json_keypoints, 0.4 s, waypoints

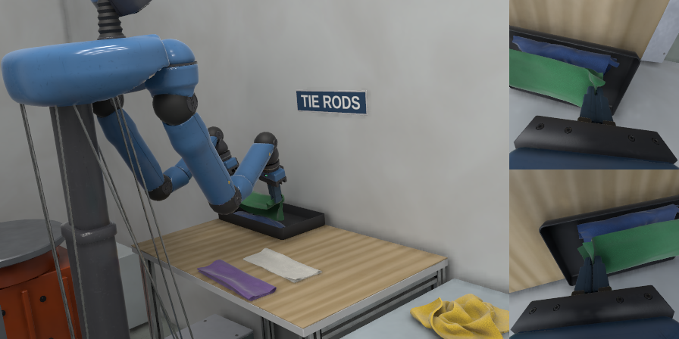R 580 27 985, 24 17 -96, -3 99 17, 5. L 581 267 984, 24 -18 -95, 5 98 -17, 4. Base. Camera -689 -1557 1544, 59 78 -22, 78 -61 -9
{"right": {"points": [551.4, 7.3, 1099.7, 580.7, 14.9, 982.9, 579.9, 40.0, 987.2]}, "left": {"points": [552.0, 287.7, 1098.8, 581.3, 278.2, 982.3, 580.2, 255.0, 986.2]}, "base": [0.0, 0.0, 0.000]}

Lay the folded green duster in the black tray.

{"right": {"points": [612.4, 6.0, 1046.9, 633.2, 15.0, 928.5, 632.6, 38.9, 932.7]}, "left": {"points": [613.8, 286.6, 1046.4, 634.4, 278.2, 927.9, 633.5, 253.8, 932.1]}, "base": [0.0, 0.1, 0.000]}
